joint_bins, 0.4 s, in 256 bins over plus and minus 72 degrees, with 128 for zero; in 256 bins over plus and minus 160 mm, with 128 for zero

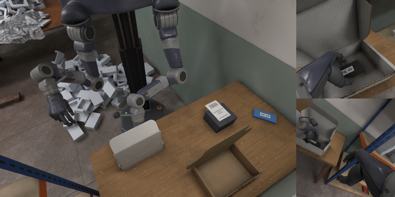R joints 33 19 9 119 39 -106 -33, 419 -316 1033, 15 13 -98, 95 24 18, 46, tips 15 16 124, 23 77 125, 6 78 125, -10 40 66, -21 39 59. L joints 6 33 -60 80 -3 -71 82, 536 -38 875, 10 -29 -95, -95 -32 0, 45, tips 16 -14 125, 24 -74 126, 7 -74 126, -10 -41 64, -22 -40 59. Torso joints 651. Base. Camera 845 43 1643, -61 2 -79, 14 99 -8

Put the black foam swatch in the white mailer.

128 128 128 128 128 128 128 124 128 128 128 128 128 128 128 128 128 128 128 128 128 128 128 128 128 128 128 128 128 128 118 129 130 128 128 126 129 128 127 128 128 128 128 128 128 128 128 128 128 128
